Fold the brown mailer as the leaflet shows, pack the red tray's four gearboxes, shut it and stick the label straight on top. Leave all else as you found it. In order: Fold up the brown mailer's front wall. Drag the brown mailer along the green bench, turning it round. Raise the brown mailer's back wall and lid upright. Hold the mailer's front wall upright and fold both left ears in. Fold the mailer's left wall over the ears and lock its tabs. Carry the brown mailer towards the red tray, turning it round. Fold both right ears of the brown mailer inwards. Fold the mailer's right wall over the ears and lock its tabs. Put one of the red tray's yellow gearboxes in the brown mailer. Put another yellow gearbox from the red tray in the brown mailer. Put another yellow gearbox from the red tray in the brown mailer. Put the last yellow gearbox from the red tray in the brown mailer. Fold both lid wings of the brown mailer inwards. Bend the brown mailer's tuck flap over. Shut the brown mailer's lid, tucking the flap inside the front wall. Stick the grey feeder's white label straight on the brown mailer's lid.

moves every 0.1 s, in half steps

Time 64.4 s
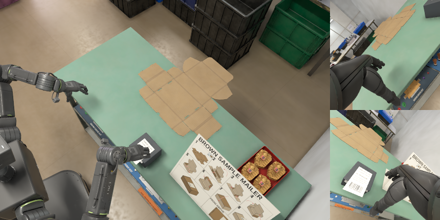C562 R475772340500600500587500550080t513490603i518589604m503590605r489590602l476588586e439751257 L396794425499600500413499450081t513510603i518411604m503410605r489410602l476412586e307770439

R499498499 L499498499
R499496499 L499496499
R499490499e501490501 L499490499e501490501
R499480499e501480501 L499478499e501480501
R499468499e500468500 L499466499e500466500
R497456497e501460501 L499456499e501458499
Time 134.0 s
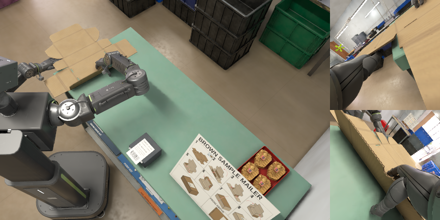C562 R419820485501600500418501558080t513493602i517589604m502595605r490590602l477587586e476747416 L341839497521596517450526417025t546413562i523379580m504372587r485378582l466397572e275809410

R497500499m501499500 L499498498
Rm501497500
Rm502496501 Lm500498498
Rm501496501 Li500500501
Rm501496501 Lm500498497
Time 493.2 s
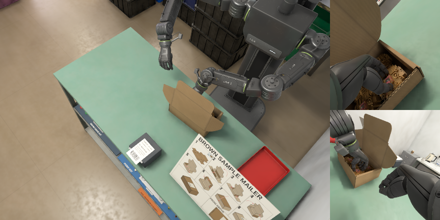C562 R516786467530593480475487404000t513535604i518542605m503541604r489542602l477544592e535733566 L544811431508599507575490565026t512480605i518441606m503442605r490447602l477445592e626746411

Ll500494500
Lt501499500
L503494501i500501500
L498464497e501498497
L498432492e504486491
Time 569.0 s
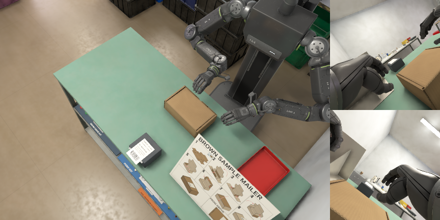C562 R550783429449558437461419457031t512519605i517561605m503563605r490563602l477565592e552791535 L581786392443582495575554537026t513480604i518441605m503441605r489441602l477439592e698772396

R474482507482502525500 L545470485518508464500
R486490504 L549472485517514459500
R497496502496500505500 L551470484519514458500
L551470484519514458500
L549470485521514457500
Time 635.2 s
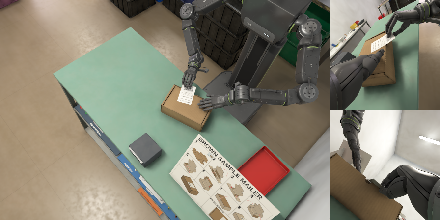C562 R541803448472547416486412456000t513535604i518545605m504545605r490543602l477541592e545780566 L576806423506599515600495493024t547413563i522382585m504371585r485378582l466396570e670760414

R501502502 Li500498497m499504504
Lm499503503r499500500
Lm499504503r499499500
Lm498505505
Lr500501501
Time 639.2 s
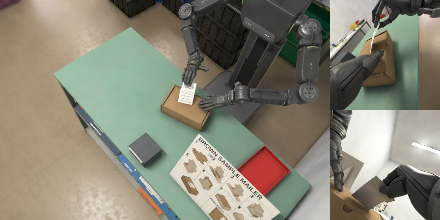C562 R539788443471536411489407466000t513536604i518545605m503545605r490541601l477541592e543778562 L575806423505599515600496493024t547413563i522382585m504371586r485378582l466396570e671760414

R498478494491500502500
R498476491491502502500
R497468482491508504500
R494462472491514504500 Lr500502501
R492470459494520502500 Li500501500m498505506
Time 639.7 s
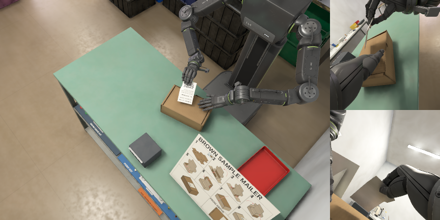C562 R538782439466529410490404473000t513536604i518545605m503545605r490541601l477541592e544779558 L575806423505599515600496493024t547413563i522382584m504371586r485378582l466396570e671760414

R494484452500520500500 Li501498497
R496496448503520498500 Lr500500501
R495504449506520498500 Lm498504505r500499500
R495518459505520496500e521512444 Li500497496m498505505r500501501
R496528471505518496500 Lr500502502
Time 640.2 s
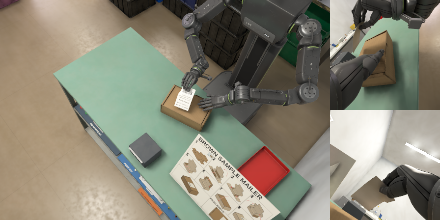C562 R536781429454531417485405473000t513536604i518545605m503545605r490541601l477541592e548782546 L576806423505599515600496493024t547413563i522382585m504371586r485378582l466396570e671760413

R496526485503512498500 Lm498506506
R498514494 Lm498504504r500502502
hold
hold
Lm498504503
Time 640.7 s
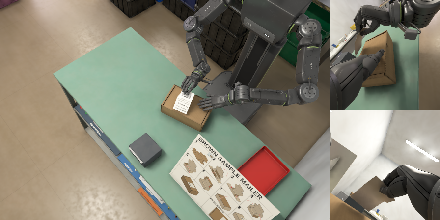C562 R536785427450532420483405473000t513536604i518545605m503545605r490541601l477541592e550783543 L575806423505599515600496493024t547413563i522382585m504372587r485380583l466396570e671760413

R501500502 Lm498504502
R504504505502500499500
R506510508504500499500 Lm498503502
R507512510506498498500 Li500501500m498505503
R508514511506498498500 Li500498497
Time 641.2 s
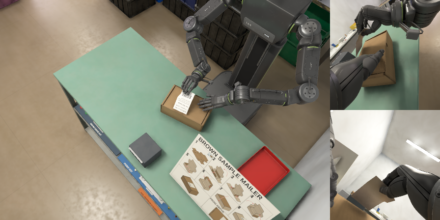C562 R536786428450534420482406471000t513536604i518545605m503545605r490541601l477541592e550784544 L575807423505599515600496493024t547413563i522382585m503371585r486379582l466396570e671760414

R507516512506500495500
R508520514506500495500 Lm499503503
R508522514506500495500 Lr499502503
R508524514506500495500 Lm499504504
R507528512508500494500 Lm499504505r499501502
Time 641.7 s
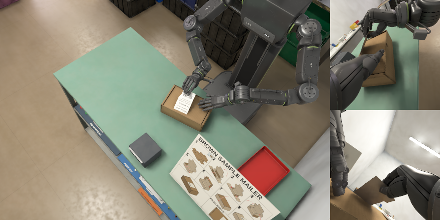C562 R538791430452540422479408466000t513536604i518545605m503545605r490541601l477541592e550785546 L576807423506599515600495493024t547413563i522382585m503372584r485378582l466396570e670760414

R508530514509500496500
R507530512511500494500 Lm499504505r499500501
R506526511509500496500 Lm499504506
R505518506506500495500 Lm499505506
hold
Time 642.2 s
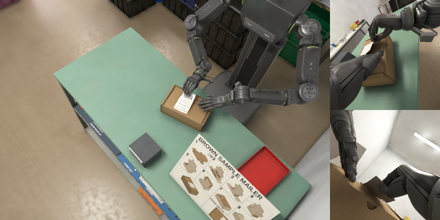C562 R539797433453546425476411460000t513536604i518545605m503545605r490541601l477541592e551786549 L576806423505599515600496493024t547413563i522382585m503371586r485379583l466396570e671760413

Lm499504505r499501501
Lr499500500
Li500501500
Rt501508497m501495498r500501500 L500502500i500498497r499500499
L497482492501504494500m500504504
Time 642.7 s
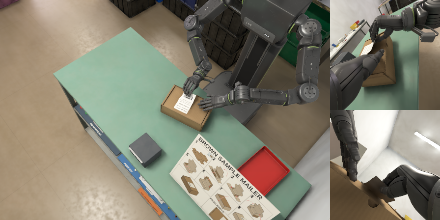C562 R540797433454547425475412460000t513536604i518545605m503545605r490541601l477541592e551786549 L576806423505599515600496493023t547413563i522383586m503371586r485378582l466396570e671760413

L490464480501506494500i501496495m499503504r499500499
L480460463499508496500m499503503r499499498
L470466450499510498500m500499498
L463478443499510498500m501497497r500497497
L454484445499510498500m501497496
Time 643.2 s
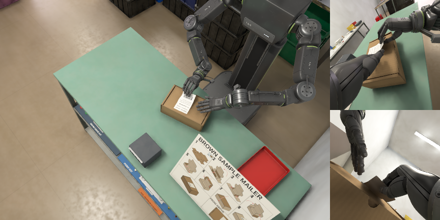C562 R539797433454547425475412460000t513536604i518545605m504544605r490542601l477541592e551786549 L571800415508599515599494487023t547413563i522382584m503373588r485380585l466396570e664756413

L446490468499508498500i500501500
L440494493498508501500i500498497m500499498r500498498
L436498515498508501500m500498497r500498498
L438502524498510501500m500498497r500498498
L448516524498510501500
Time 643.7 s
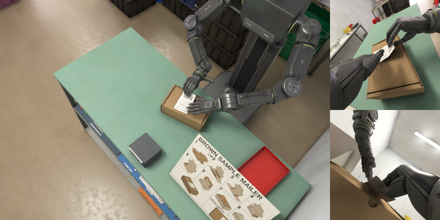C562 R539797433454547425475412460000t513536604i518545605m504544605r490542601l477541592e551786549 L558799412510598515598493480023t547413563i522382585m504373588r485377581l466396570e648755418

L462530519498510501500
L478532511
R501498502 L492524506r500501501
L500516503
Rm500495497 L503512500
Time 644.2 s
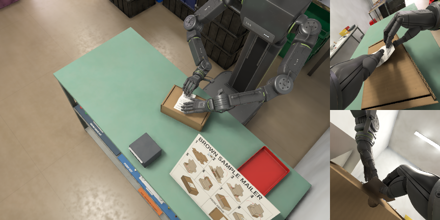C562 R539797433454547425475412460000t513536604i518544605m504545605r490542601l477541592e551786549 L553805414510599514597494476023t547413563i522382585m504373588r485378581l466396570e641756422

L503512500
L503514500m499499498
L503514500m498499498
L503516500m498500498r500501501
Li500501500m497500499r500501501
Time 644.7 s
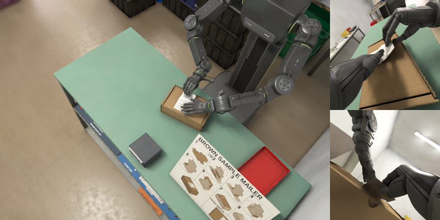C562 R539797433454547425475412460000t513536604i518544605m504545605r490542601l477541592e551786549 L553806414508599514597496476025t547413563i522382584m506370585r485377580l466396570e642757423

L504512502i500498497m496503502
Li500497496m496501499r500502503
Lm496503502
Ri499493498 Li500498496m495501499
Li500498496m495503501r500504504
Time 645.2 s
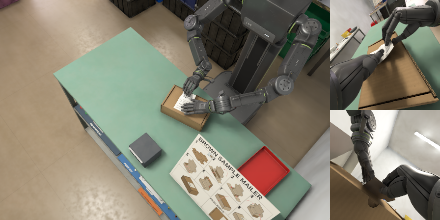C562 R539797433454547425475412460000t513535604i518544605m504545605r490542601l477541592e551786549 L553807414507599514597497476025t547413563i522381583m506370584r486376580l466396570e642758422

Li500498496m494502500r500505505
Rt501507498i500495498m500496498 Li501498495m495501498r499504504
R500496500t500502499i500498499m500499499 Lm495499496
R499494498t500499500i500501500m500501500 Li501499498m496501499
R499492498i500501500m500501500r500502500l500502500 Li500501501m497502501
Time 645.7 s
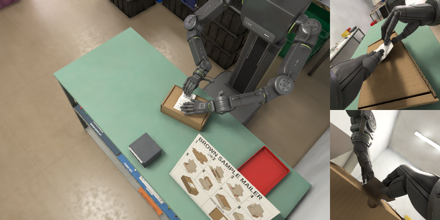C562 R539797433454547425475412460000t513535604i517544606m504545605r490542601l477541592e551786549 L553807414507599514597496476027t547413563i523379579m501369579r486376578l466396570e642758423

R499492498r500501500l500501500 Li500501502m499502503
R498492497t500499500i500501500m500501500r500501500l500502500 Lm500502504r499505506
R498492497t500498500i500502500m500502500r500502500l500502500 Li500500501m500502504r499506506
R498492497t500491500i500509500m500508500r500509500l500509500 Lm501502505r499506507
R499492498t500486500i500511500m500510500r500512501l499513500 Lm501503505
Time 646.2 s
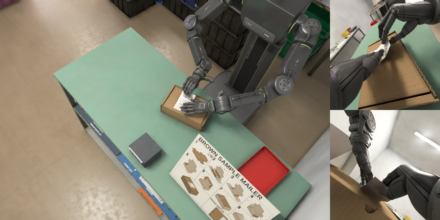C562 R539796432454547425475412460001t513533604i517546606m504547605r490544601l477544592e551786548 L553807414508599514597496476027t547413563i523379581m501369580r486376579l466396570e642758422

Rt500485500l500510500 Lm502503505r499508508
Rt500489500r499506501l500507500 Lr498507507
Rt500493500l500504500 Lm502503505r498507507
Rl500503500 Lm503503505r498507508
Rt500499500r500501500 Lm503504506
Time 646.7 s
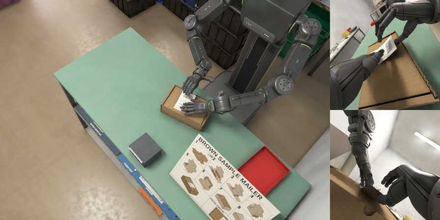C562 R539795432454547425475412460029t513515604i517557606m504556605r489557602l477558592e551785548 L553807414507599514597496476027t547413563i523379581m502368582r486377580l466396570e642758422

Rt500502500 Lm503507508r498506507
Rt500503500 Lr498508509
Rt500504500
Rt500504500
Rt500504500 Lr497507507
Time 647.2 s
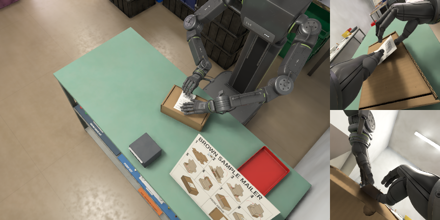C562 R539795432454547425475412460025t513519604i517557606m504556605r489557602l477559592e551785548 L553806414507599514597497476026t547413563i523379581m503369584r486378581l466396570e642758422

Lm503506507
Lm503507507
Rt499501500 Lr497508507
R502500503 Lr497508508
R503500508 Lm503508508
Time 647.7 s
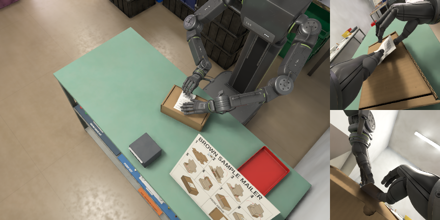C562 R539795432454547425475412460022t513522604i517557606m504556605r489557602l477559592e551785548 L553806414507599514597497476026t547413563i523379581m503370584r485378581l466396570e642758422

R506500511 Lm503507508
R508498514t499501500 Lm503507508
R509498516e494496509 Lm502508508
R510498517t499501500 Lm501508508
R509498516
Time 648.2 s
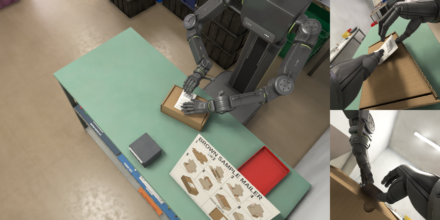C562 R540795434454547425475412460023t513521605i517557606m504556605r489557602l477559592e550785550 L553806414506599514597497476025t547413563i523379581m507371586r487379583l466396570e642758422

R509500516 Lr495507506
R509500516
Lm498507507
Rt500501500 Lm495507507
Lm496507507
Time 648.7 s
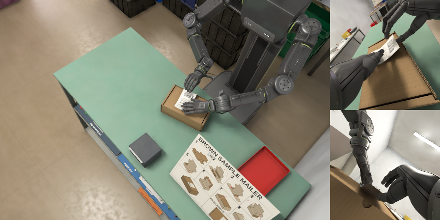C562 R541795437454547425475412460022t512522605i517557606m504556605r489557602l477559592e550785552 L553806414507599514597497475025t547413563i523379581m508372586r484379583l466396570e642758422

Lm496507507
Lm495507508
L504512499
Lm494506507
R502500503 Lm494506506r498506506
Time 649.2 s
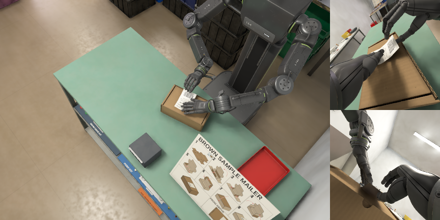C562 R541795437454547425475412460021t512522605i517557606m504556605r489557602l477559592e550785552 L553806414506599514597497475025t547413563i523379581m507371586r484379583l466396570e642758423

R506500508 Lm493506506
R508498514 Lm493506506r499506506
R510498517 Lm492506506r499506506
R508498514 Lm492506506
Lm491507506r500505506
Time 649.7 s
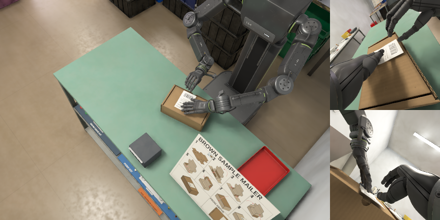C562 R543795439454547425475412460021t512522605i517557606m504556605r489557602l477559592e550786554 L553806414506599514597497475025t547413563i523379581m506371586r484379582l466396570e642758423

hold
Lm490507506
Lr500505505
Lm490507507
Lr501504505
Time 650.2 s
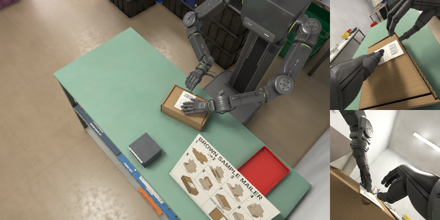C562 R543795440454547425475412460021t512522605i517557606m504556605r489557602l477559592e550786555 L553806414506599514597497475025t547413563i523379581m504371586r484379583l466396570e642758423

hold
R500502497 Lr501504504
Lr501505505
Lm491507507r501504504
R500500500
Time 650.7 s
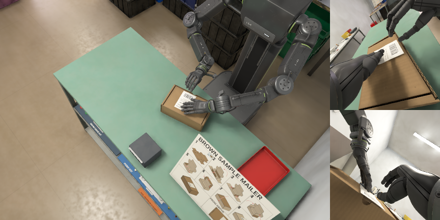C562 R543795439454547425475412460021t512522605i517557606m504556605r489557602l477559592e550786554 L553806414506599514597497475025t547413563i523379581m504371586r484379582l466396570e642758423

Lm490507507
Lm490507506r502504504
R502500503t500497500i500503500m499503500r500502500l500503500 Lm490508507
R508496514r500503500
R510492530502498499500m500502500r500502500
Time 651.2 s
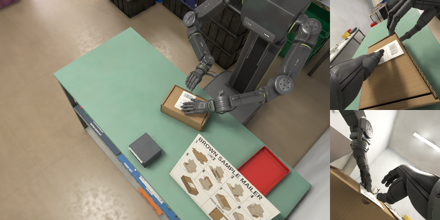C562 R544795440454547425475412460026t512520605i517559606m503559605r489559602l477561592e550786555 L553806414506599514597497475025t547413563i523379581m504371585r485379582l466396570e642758423

R495496544511490494500t500493500i500506500m500506500r500507500l500506500
R474506549520482493500t501488500i500511500m500512500r500511500l500511500
R457514547527476490500r500510500l500510500e451436564
R450518540529474489500m500506500e451428554
R445518523530474487500
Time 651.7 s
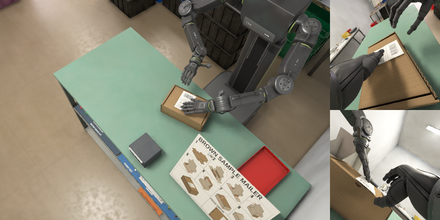C562 R538797450468561428477421443049t513508605i517570606m503570605r489571602l477573592e543777567 L553806414506599514597497475025t547413563i523379581m504371585r485379582l466396570e642758423

R442518509530474487500
R440518493530474487500
R445520486528476487500
R460530487518484491500
R480542493509492496500
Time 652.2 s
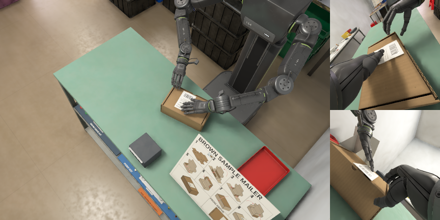C562 R528802449484576437482435426050t513508605i517570606m503570605r489571602l477573592e535765566 L553806414506599514597497475025t547413563i523379581m504371585r485379582l466396570e642758423

R496540498 Lr502503503
R502530499
R502520499
R502518499 L504510499
L504506505r502504504
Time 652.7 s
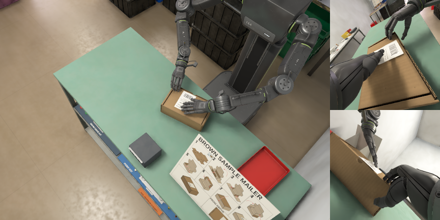C562 R527808449485576437483435426051t513508605i517571606m503572605r489571602l477573592e538769566 L553806415506599514597497475025t547413563i523379581m503371585r485379582l466396570e642758423

L506502511498496491500
L513502528501492492500r502504504
Rm500497501 L521504544501486492500r502502503e534502482
Ri500498500m500496501 L527506557502484493500m495508506
Ri500497500 L532506563502484493500m499507507
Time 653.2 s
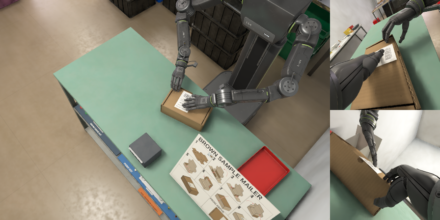C562 R527808449485576437483435426052t513508605i517572605m503573605r489571602l477573592e538770566 L556806422507599514598495483025t547413563i523379581m493372585r485380584l466396570e647758420

Rm500495501 L533506565504484495500m501507507r502501501
L530506565505484494500m503507508r502502502
Rm501495501 L530506565505486494500m504507507r502501501
Rm501494501 L524506562505486494500m505507507r502500500
L498506551m505506507
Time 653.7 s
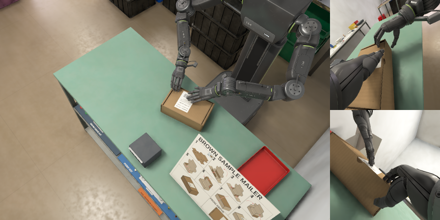C562 R527808449485576437483435426051t513508605i517571605m503573605r489571602l477573592e538770566 L561806434506598517600495494024t547413563i523379581m496373587r486380584l466396570e655760417

Ri501497499 L474506539m505506506r501499499
Rm500494500 L471506524m505506506r501499499
Rm500493500 Lm505505505r500499498
Ri500498500 Lm505503504r499499499
Rm501493500 Lm506502504
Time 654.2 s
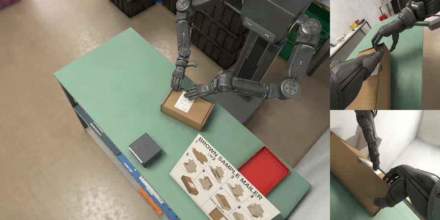C562 R527808449484576437483435426051t513508605i518570605m503572605r489571602l477573592e538770566 L557806439506598518600495496024t547413563i523379581m499374588r486379582l466396570e651761419

Lm506503504
Rm501493500 L496506498m507504504
Ri499499501 L487504482m506506506
Rm501492499 L475504463m505504504
L467504449
